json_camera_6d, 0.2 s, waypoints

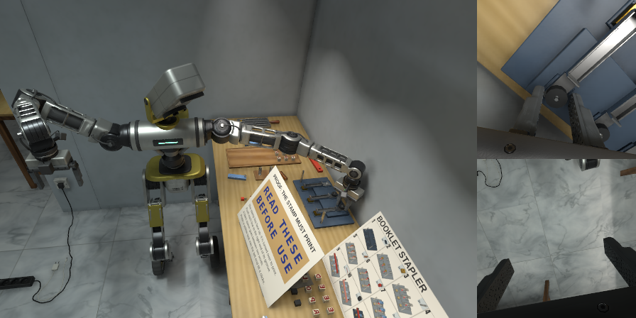R -586 81 962, -3 78 63, 99 -7 14, 110. L 464 205 1298, -3 78 63, -66 -49 57, 31. Base. Camera 1009, 4 -78 -63
{"right": {"position": [-0.586, 0.081, 0.962], "rotation": [-0.156, -0.622, 0.767, 0.987, -0.071, 0.144], "gripper": 0.110}, "left": {"position": [0.464, 0.205, 1.298], "rotation": [-0.751, 0.397, -0.528, -0.660, -0.490, 0.570], "gripper": 0.031}, "base": [0.000, 0.000, 0.000]}

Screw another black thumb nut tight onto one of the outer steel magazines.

{"right": {"position": [-0.586, 0.081, 0.962], "rotation": [-0.156, -0.622, 0.767, 0.987, -0.071, 0.144], "gripper": 0.110}, "left": {"position": [0.463, 0.207, 1.299], "rotation": [-0.665, 0.453, -0.594, -0.747, -0.431, 0.507], "gripper": 0.024}, "base": [0.000, 0.000, 0.000]}
